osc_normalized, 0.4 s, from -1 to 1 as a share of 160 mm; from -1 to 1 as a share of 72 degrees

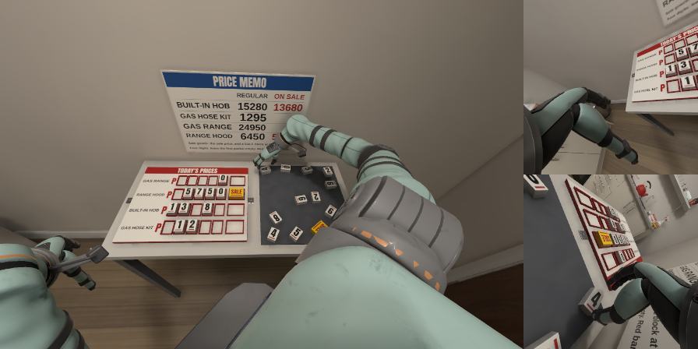R 427 -492 53, 18 -8 -98, 43 90 1, 48, tips 13 9 104, 18 70 105, 4 70 105. L 396 81 218, 0 0 -100, -100 0 0, 81, tips 13 10 103, 18 -89 104, 3 -90 105. Base. Head -47 47. Camera 80 -61 631, 42 -50 -76, -73 -69 5

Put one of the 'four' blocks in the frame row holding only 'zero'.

[-0.006, -0.011, -0.033, 0.001, -0.002, 0.005, -0.20, 0.000, 0.000, 0.000, 0.000, 0.000, 0.000, 0.000, 0.000, 0.000, 0.000, 0.000, 0.000, 0.000, 0.000, 0.000, -1.00, 0.000, 0.000, 0.000, 0.000, 0.000, 0.000, 0.000, 0.000, 0.000, 0.000, 0.000, 0.000, 0.000, 0.000]
